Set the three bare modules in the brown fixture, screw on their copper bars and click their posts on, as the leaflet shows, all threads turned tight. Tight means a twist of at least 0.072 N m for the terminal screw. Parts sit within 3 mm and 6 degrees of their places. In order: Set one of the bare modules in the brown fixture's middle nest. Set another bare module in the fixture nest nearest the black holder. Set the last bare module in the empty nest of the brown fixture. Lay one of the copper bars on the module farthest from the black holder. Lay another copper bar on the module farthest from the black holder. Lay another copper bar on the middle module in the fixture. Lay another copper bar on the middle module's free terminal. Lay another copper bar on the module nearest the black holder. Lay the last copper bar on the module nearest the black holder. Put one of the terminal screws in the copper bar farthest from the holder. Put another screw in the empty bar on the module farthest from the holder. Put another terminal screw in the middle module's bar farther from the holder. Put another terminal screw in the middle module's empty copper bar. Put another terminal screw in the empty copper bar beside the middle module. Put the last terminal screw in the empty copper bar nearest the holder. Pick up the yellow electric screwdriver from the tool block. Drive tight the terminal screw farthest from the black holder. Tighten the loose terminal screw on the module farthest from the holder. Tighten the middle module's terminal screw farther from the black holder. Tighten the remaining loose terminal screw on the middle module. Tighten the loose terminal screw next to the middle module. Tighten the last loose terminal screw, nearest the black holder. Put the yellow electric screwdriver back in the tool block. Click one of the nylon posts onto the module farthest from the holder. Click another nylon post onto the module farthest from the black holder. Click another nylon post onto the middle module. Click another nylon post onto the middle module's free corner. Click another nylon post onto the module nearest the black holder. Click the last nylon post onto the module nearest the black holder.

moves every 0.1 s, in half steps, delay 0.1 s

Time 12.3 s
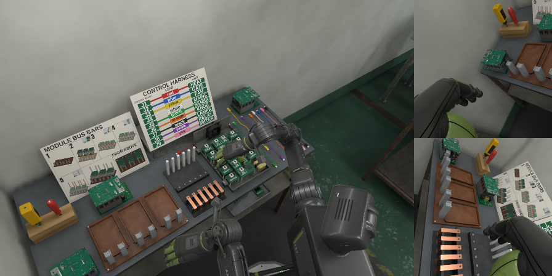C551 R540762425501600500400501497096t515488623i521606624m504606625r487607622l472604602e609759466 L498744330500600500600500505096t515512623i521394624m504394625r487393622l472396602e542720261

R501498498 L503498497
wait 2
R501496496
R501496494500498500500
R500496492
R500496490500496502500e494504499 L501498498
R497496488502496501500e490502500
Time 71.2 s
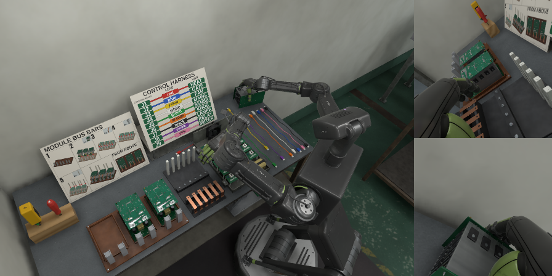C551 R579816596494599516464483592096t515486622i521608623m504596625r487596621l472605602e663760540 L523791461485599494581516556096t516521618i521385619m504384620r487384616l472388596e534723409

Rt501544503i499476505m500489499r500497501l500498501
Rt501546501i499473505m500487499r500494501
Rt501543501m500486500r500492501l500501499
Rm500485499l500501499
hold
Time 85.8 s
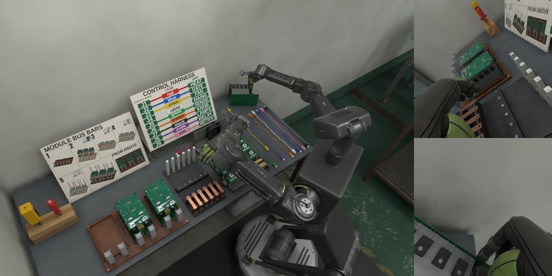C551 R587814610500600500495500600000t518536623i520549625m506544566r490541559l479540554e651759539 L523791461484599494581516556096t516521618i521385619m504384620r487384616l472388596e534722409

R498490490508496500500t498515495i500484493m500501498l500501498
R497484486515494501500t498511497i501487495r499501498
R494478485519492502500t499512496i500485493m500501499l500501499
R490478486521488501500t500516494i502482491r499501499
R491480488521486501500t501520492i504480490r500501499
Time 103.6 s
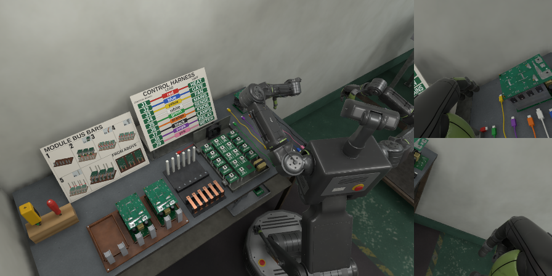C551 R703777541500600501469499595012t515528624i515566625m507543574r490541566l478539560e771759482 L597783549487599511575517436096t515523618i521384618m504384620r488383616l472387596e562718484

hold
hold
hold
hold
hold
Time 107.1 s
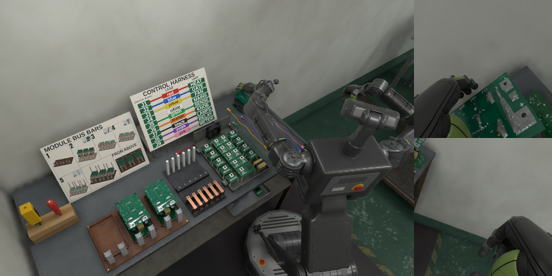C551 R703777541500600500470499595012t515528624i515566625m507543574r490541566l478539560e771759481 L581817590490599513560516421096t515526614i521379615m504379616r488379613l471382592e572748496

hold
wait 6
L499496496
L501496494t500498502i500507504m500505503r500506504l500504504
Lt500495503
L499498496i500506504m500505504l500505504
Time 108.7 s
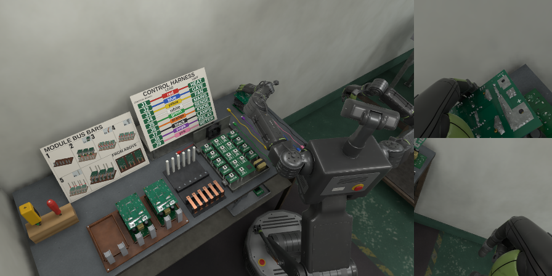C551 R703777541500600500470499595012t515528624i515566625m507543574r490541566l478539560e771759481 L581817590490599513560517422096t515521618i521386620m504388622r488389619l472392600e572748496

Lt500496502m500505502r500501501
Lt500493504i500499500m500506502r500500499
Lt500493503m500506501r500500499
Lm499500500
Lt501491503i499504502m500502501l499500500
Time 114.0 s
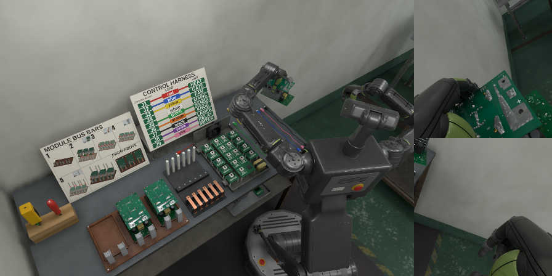C551 R703777541500600500470500595012t515528624i515566625m507543574r490541566l478539560e771759481 L616774569510599512439516422096t514507624i522390621m504394626r488392621l472397603e552733483

L526476481500532500500
L523476484500530500500e520506516
L518482488502522500500t500463501i499520505r500511503e515502511
L510486489502512500500e507502504
Le505502505
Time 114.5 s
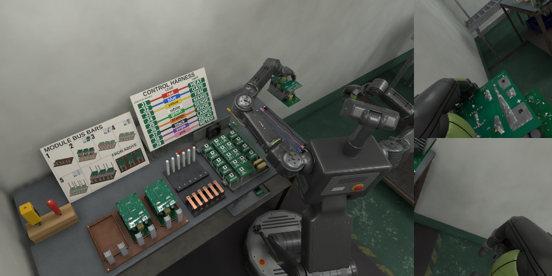C551 R703777541500600500470500595012t515528624i515566625m507543574r490541566l478539560e771759481 L623770565513599510420516442096t514507624i522390621m504394626r488392621l472397603e555735486

L499492496500502500500
L499492496
hold
L499492496
B497505504
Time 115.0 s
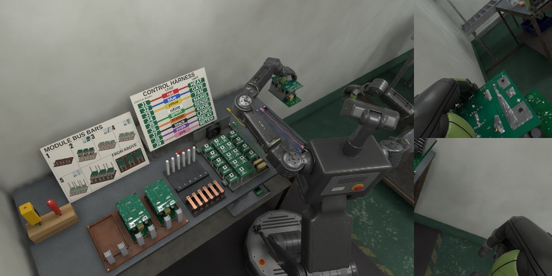C551 R703777541500600500470500595012t515528624i515566625m507543574r490541566l478539560e771759481 L624769565513599509419516444096t516507624i521390621m504395626r487392621l472397603e555736486

Lt497463501r501511503 B493515512
B487526520
B482535527
B477543534
B474550539
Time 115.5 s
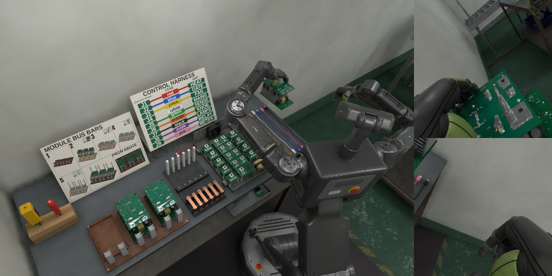C551 R683777536500600500463499593012t515528624i515566625m507543574r490541566l478539560e752759482 L602769555513599510423516439096t515507624i521390621m504395626r487392621l472397603e536736468

B471555543
B470556545
Lt496463501i501520505m501518501r501512503 B469558546
B469557545
B471554543
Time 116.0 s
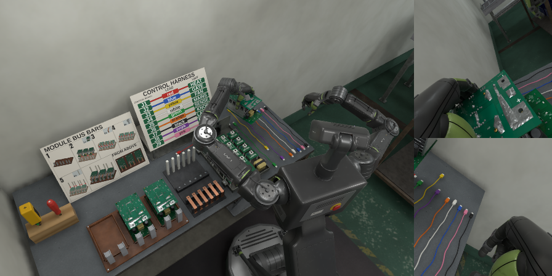C551 R637777518500600500448500586012t515528624i515566625m507543574r490541566l478539560e714759475 L554769523511599512434516427096t515507624i521390621m504395626r488392621l472397603e503736427

B474549540
B477543534
B482535527
B487525520
B492515512
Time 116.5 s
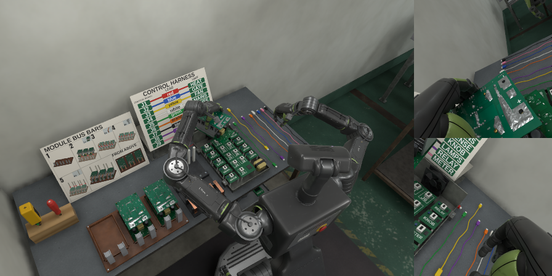C551 R602776498500600501438499578012t515528624i515566625m507543574r490541566l478539560e687759467 L519769492510599513444517419096t514507624i522391621m504395626r488392621l472397603e484736395

B497507505
B500507505
B499516511
B498528519
B496539526
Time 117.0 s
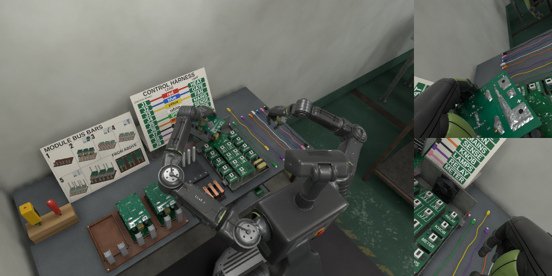C551 R596778497499600500436500577012t515528624i515566625m507543574r490541566l478539560e681759466 L514769488509599513446515417096t515507624i522391621m504395626r488392621l472397603e479736389

B495548532
B494555536
B494559539
B493562542
B493563543
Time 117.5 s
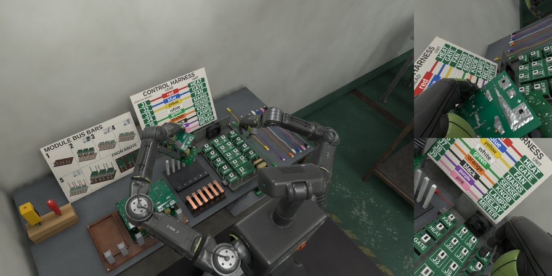C551 R557777477500600500427499568012t515528624i515566625m507543574r490541566l478539560e646759460 L476769459508599514457516411096t514507624i522391621m504395626r488392621l472397603e456736357

B492563543
Li499519504 B493560540
B494555537
B495549533
B496541528
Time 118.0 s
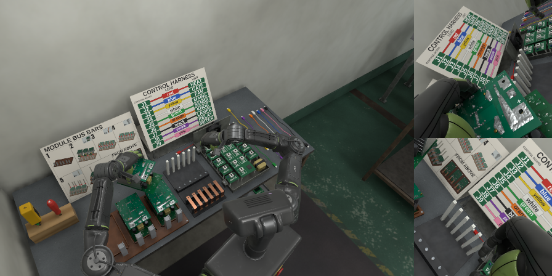C551 R514777449500600501417500556012t515528624i515566625m507543574r490541566l478539560e606759446 L437769419505599516471516406096t514507624i521391621m504395626r488392621l472397603e433736316

B497532521
B498522514
B499510507
hold
hold
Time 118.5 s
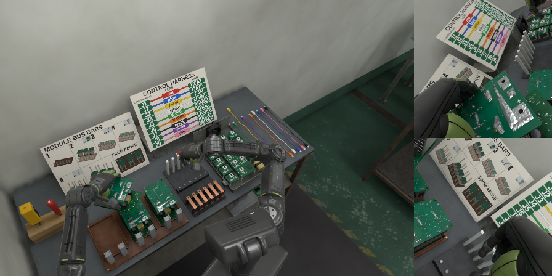C551 R496777434500600501413500550012t515528624i515566625m507543574r490541566l478539560e588759437 L421769398504599516478517404096t514507624i521391621m504395626r488392621l472397603e424736295

hold
hold
hold
hold
hold
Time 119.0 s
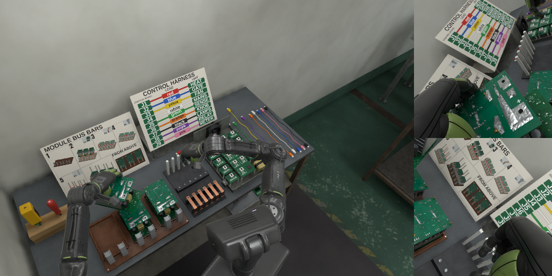C551 R497777435500600500413500550012t515528624i515566625m507543574r490541566l478539560e587759437 L422769399504599516478516404096t514507624i521391621m504395626r488392621l472397603e424736295

hold
hold
L499494494500504500500
L495498487500510500500
L489504478502518501500
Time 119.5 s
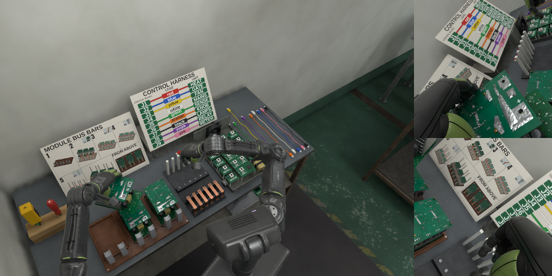C551 R497777435500600500413499550012t515528624i515566625m507543574r490541566l478539560e587759437 L422769399505599515476516404096t514507624i521391621m504395626r488392621l472397603e424737295

L483506473502524501500
L480508470500528500500t498463502m500518501
L480510470500530500500
L480512470502532500500
L480510468502534500500
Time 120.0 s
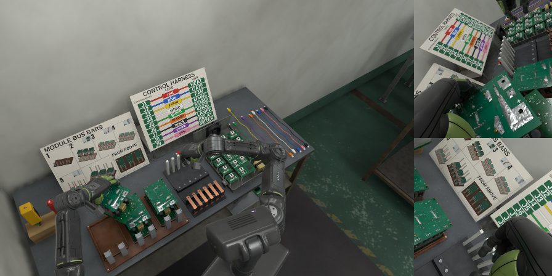C551 R497777435500600500413500550012t515528624i515566625m507543574r490541566l478539560e587759437 L417773393508599514456516412096t514508624i521391621m504395626r488393621l472397603e424742296

L480510468500532500500i501517504
L480512468500532502500
L480518468500532502500
L480522468500532500500
L482534469500530500500
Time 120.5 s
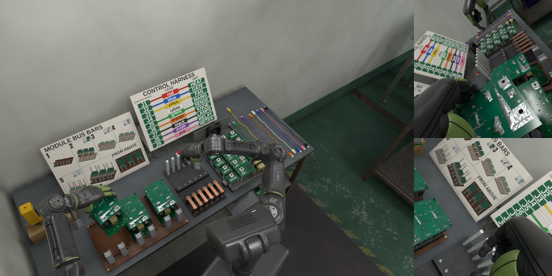C551 R497777435500600500413499550012t515528624i515566625m507543574r490541566l478539560e587759437 L411779384512599512429517432096t514508624i522391621m504396627r488393622l472397603e426747304

L487544472502526501500
L491554478502516501500
L496558484500508500500e507526511
L499560488500502500500e502526501
L502556489502500500500e500528498
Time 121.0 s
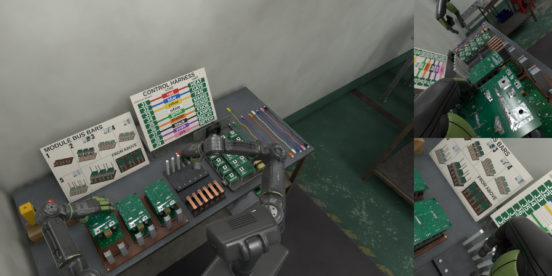C551 R497777435500600500413500550012t515528624i515566625m507543574r490541566l478539560e588759437 L408795379514598510419518445096t514508624i522391621m504396627r488393622l472397603e427754307

L500542492e504522499
L501524494e505516503
L503508495e503508503
Le501500504
hold
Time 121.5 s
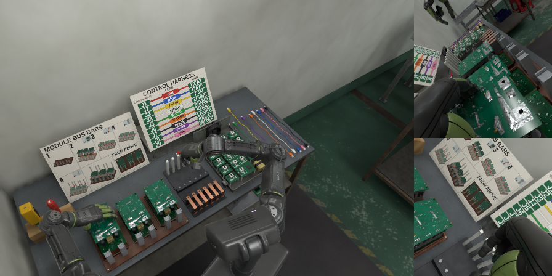C551 R497777435500600500413500550012t515528624i515566625m507543574r490541566l478539560e587759437 L408804378515598511419518445096t514508624i522391621m504396627r488393622l472397603e427758306

hold
hold
hold
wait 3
L503502495502500501500
L502510493
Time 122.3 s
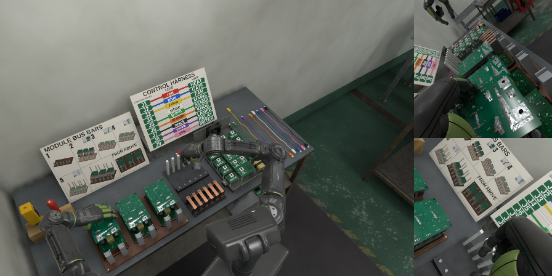C551 R497777435500600500413500550012t515528624i515566625m507543574r490541566l478539560e587759437 L408804378515598511419518445096t514508624i522391621m504396627r488393622l472397603e427758306

L500516490
L500516490
L500516492
L501514496
L501512498
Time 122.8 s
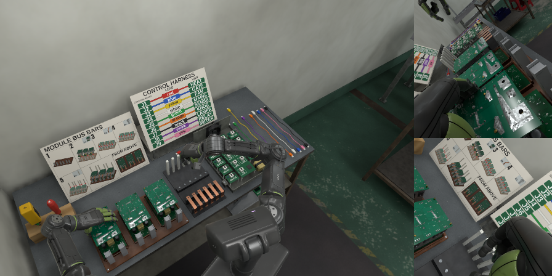C551 R497777435500600500413500550012t515528624i515566625m507543574r490541566l478539560e587759437 L408810376514598511419518445096t514508624i522391621m504396627r488393622l472397603e427761304

L503510497
L503508497
L501508496500500502500
hold
L501496496
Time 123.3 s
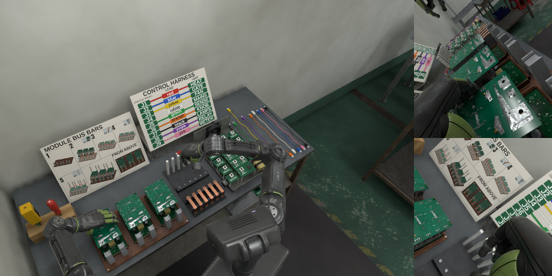C551 R497777435500600500413500550012t515528624i515566625m507543574r490541566l478539560e587759437 L408815377514598511418518445096t514508624i522391621m504395627r488393621l472397603e428764305

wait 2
L501502496t499481503i500509503m500509501r500506502
Lt501500500i500500501m500500501r500500501
L501500496t500502500i500498499m500498499r500498499l500498499
Lt500504499i500497497m500496497r500497498l500496498
Lt500508498i500492494m500493495r500496497l500493495
Lt501511494i500489492m500492494r500495496l500493495
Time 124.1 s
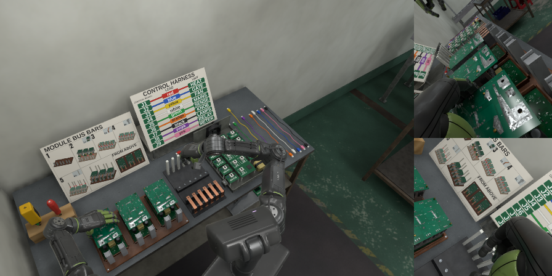C551 R497777435500600500413499550012t515528624i515566625m507543574r490541566l478539560e587759437 L408815377514598512418518445096t514513623i521388620m504393626r487390620l472396602e428764306

Li500492495m500496497l499494496
Lt500503498i500500501r500499499l499496497
Lt500498500i500506505m500501501
Lt500497502i500509507
Lt500498501
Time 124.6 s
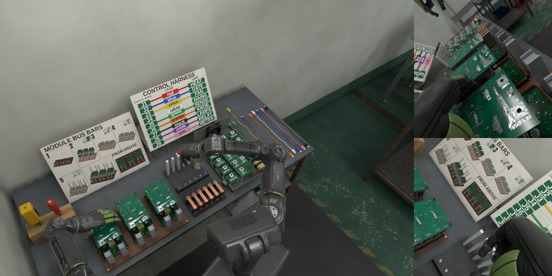C551 R497777435500600500413499550012t515528624i515566625m507543574r490541566l478539560e587759437 L408815376513598511418518445096t515521618i521382617m504387621r487386617l472389598e428764305

hold
hold
L506490501t500502499i499499499m500498499r500498499l500498499
L509478502
L506454501
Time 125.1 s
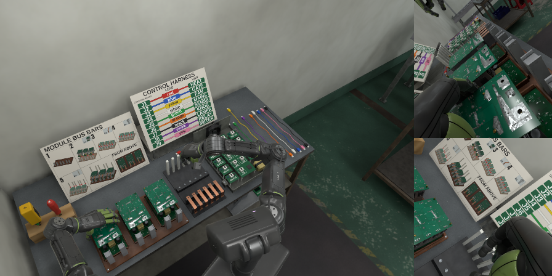C551 R497777435500600500413499550012t515528624i515566625m507543574r490541566l478539560e587759437 L408814377514598511418518445096t515519619i521387620m504387621r487386617l472389597e427764305

L503432497m500499499e491462496
L501416496
L501412496
L503432497
L501458498
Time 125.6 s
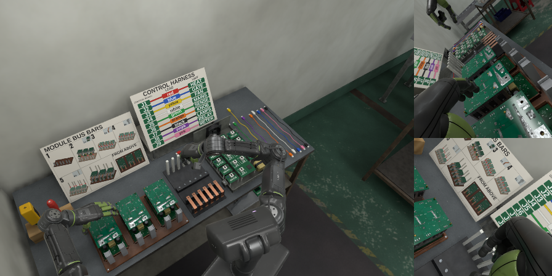C551 R497777435500600500413499550012t515528624i515566625m507543574r490541566l478539560e587759437 L409797377513598512418518445096t515522618i521385619m504385620r487384616l472387596e425755303

L501480498
hold
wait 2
Rt500499501i500502501
Rt500491502i499512502
Rt500477502i499526501
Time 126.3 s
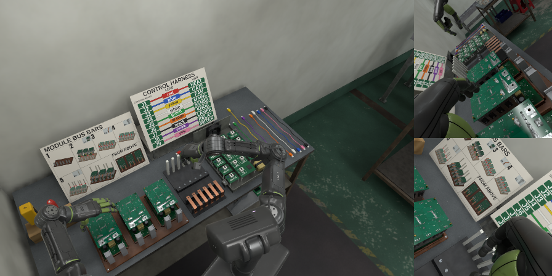C551 R497777435500600500413499550013t515527625i515567626m507543574r490541566l478539560e587759437 L409791377514598512419518445096t515522618i521385619m504385620r487384616l472387596e425752303

Rt500466499i500534498
Rt501469497i501528496
hold
Rt500491498
hold
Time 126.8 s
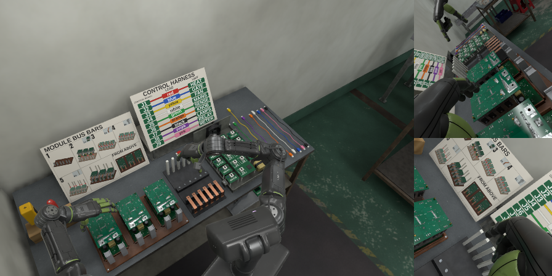C551 R497777435500600500413499550072t515488623i515605623m506543574r490541566l478539560e587759437 L409791377514598512419518445096t515522618i521385619m504385620r487384616l472387596e425752303

Ri500501500
hold
R503498497500498500500t500512502i500484501 L501494498
R507502496500494500500t500513501i500482498 L502488500500496500500
R514506497500488502500t500514501i500484496 L503478505498488500500
R524510498500478502500t500509496i501486483 L504464509496480501500
R533516500500472502500t500510490i501488485 L505452513496472501500
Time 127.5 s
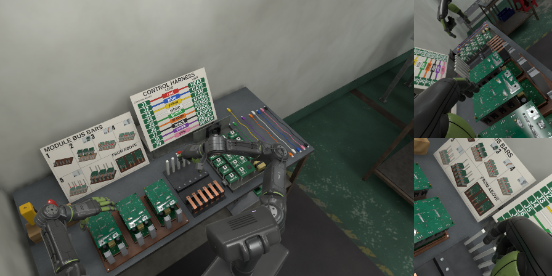C551 R498778435499600500411499546050t515501625i515588622m506543574r490541566l478539560e590759436 L409789378513598511421517441096t515522618i521385619m504385620r487384616l472387596e425751302

R537520501500466502500t501512483i501490489 L506444517495468503500e495466481
R539520499501464504500t501509486i501491497 L507440519495466503500e495460489
R539520499499464504500t501511491i500495500 L507440519494466501500e501462487
R539522499499464502500t501511497i501495500 L507440519496466501500
R539522501500464502500t501510499i501495500 L505440519495466503500
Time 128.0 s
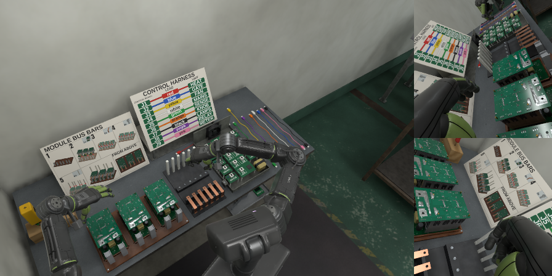C551 R508783435497600500401497516026t516516608i517571608m506543574r490541566l478539560e607756431 L410775383508599509441512420096t515522618i521385619m504385620r487384616l472387596e424743297

R539520501501464504500t500502499i500498499 L505440519495466503500
R539520501501464504500t500504497i501492496m500500498r500500498l501501498 L507442519494466501500
R539520499500464502500t500500499i500499500m499500500r500499500l501500500 L504440518494466501500
R537522499500464502500t500502500m500500501 L505440519497466503500
R537524499500464502500t500502500i500498501m500500501 L505440519497466503500e517450512
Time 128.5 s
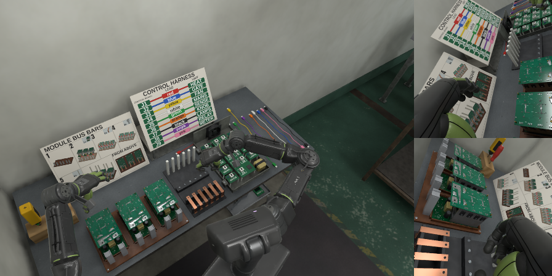C551 R519790436494600498402494480013t517526605i518565606m506543573r490540566l479539559e618750424 L411758390503600505472506404096t515522618i521385619m504385620r487384616l472387596e427730298

R539528501500464502500t501511497i502489496m500500498r500500498l500500498 L505442519494466501500
R539538499500464502500t500502500i500498500m500501500r500501500l500500499 L504442518494466501500
R539554499500464502500t500499501i499504501m500500501l500501500 L506448515495470503500
R531568499500470502500r500500501l500500501 L505456511497476503500
R518578500500482502500 L502470508499484502500
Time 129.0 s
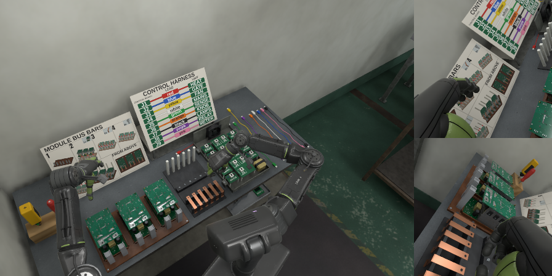C551 R530802436493600496414492449009t517529606i518564607m506544574r490541566l479539559e620749423 L412743395500600501502501400096t515522618i521385619m504385620r487384616l472387596e433718303

R508572498500490500500 L499482502498490500500
R503550497
R501526498
R501508496
hold
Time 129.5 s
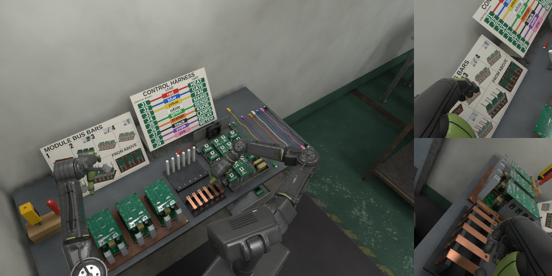C551 R531816436493600495418491444012t517528606i517566607m506543574r490540566l479539559e618751424 L412740396500600500509500400096t515522618i521385619m504385620r487384616l472387596e434717305

R500498498
L501498498
hold
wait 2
L499500496
hold
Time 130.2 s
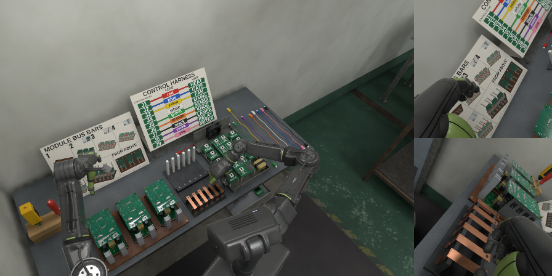C551 R531817436493600495418491444012t517528606i517566607m506543574r490540566l479539559e618752424 L412740396500600500508500400096t515522618i521385619m504385620r487384616l472387596e434717305

hold
hold
R503506495
R505516495
R504522493
R504524493
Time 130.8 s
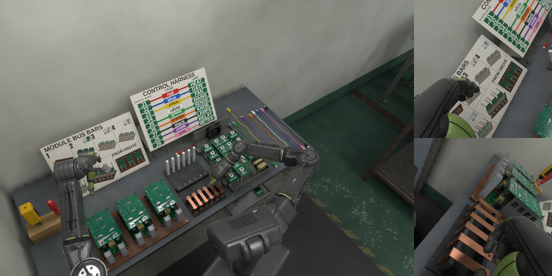C551 R532818436493600495418491444012t517528606i517566607m506543574r490540566l479539559e618752424 L412740396500600500508500400096t515522618i521385619m504385620r487384616l472387596e434717305

R503522495
R499518496
hold
hold
hold
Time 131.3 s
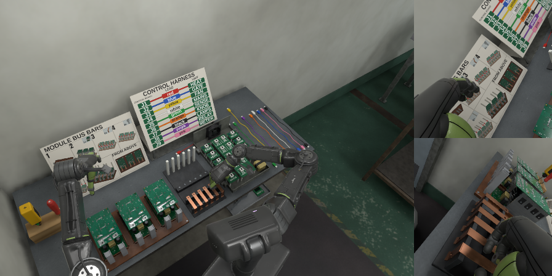C551 R532824435493600495418491444012t517528606i517566607m506543574r490540566l479539559e617753424 L412740396500600500508500400096t515522618i521385619m504385620r487384616l472387596e434717305

R501498498
Rt500505500i500496500
hold
Ri500496500
Ri500495500
hold
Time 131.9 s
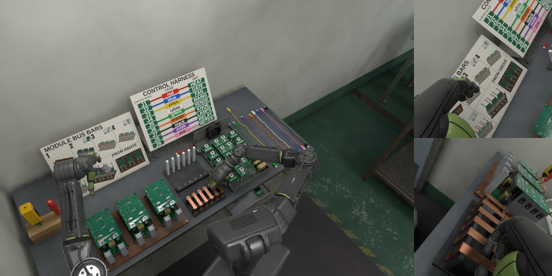C551 R532824435493600495418491444005t517533606i518562608m506543574r490540566l479539559e617753424 L412740396500600500508500400096t515522618i521385619m504385620r487384616l472387596e434717305

Rt500501500i500495500
Rt500502500i500498500
Rt500499499i500499499
Rt501502498i501497498m500500497r500500498l500501498
Rr500500497l501500497
R500498498t501503499i501496499m500500497
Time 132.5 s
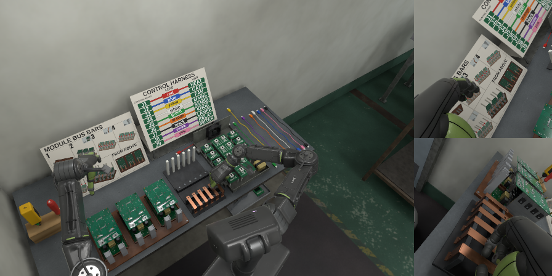C551 R532824435493600495418491444003t517533605i518559607m506543573r490540565l479539558e617753424 L412740396500600500508500400096t515522618i521385619m504385620r487384616l472387596e434717305

Rm500500497r500500497l501500498
Rm500500497r500500497l500500498
Ri500496498m500500497l500500498
Rm500500497r500500497l500500498
R500498498
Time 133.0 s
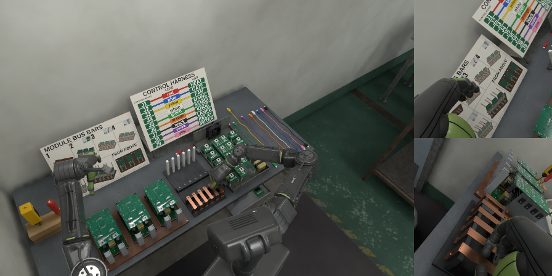C551 R532824435493600495418491444002t518534606i518559608m506543568r490540561l479539555e617753424 L412740396500600500508500400096t515522618i521385619m504385620r487384616l472387596e434717305

R500490498m500500497r500501498l500501498
R501480498
R501466496
R501454494t499502499m500501499r499501499l500501499
R498432490
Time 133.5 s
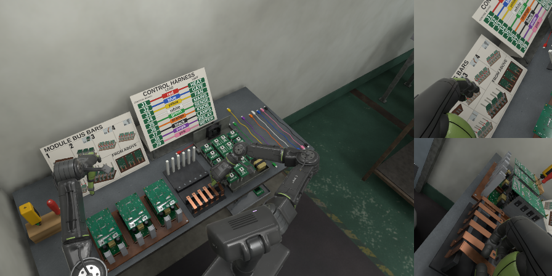C551 R532818435493600495418491444002t518534606i518558608m506544565r490541559l479540553e619751423 L412740396500600500508500400096t515522618i521385619m504385620r487384616l472387596e434717305

R490418482
R466438459
R438470439
R420490433
R412496435
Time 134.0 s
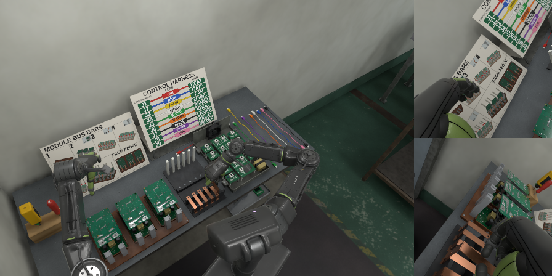C551 R520805424493600495418492444003t518534606i518559608m506544564r490541558l478541552e614755426 L412740396500600500508500400096t515522618i521385619m504385620r487384616l472387596e434717305

R410498435e428554536
R410496435
R413496436
R413498436
R413498436
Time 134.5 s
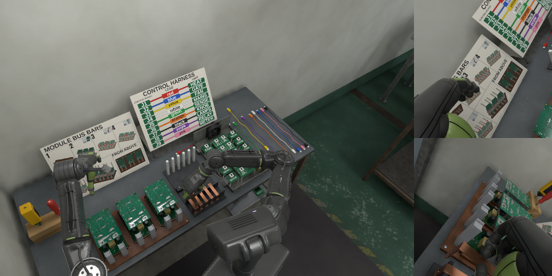C551 R499805409493600495418492444003t518534606i518559608m506544564r490541558l478541552e597766433 L412740396500600500508500400096t515522618i521385619m504385620r487384616l472387596e434717305

R413498436
R411498437
R411498437
R413496436
R413496436e395508484
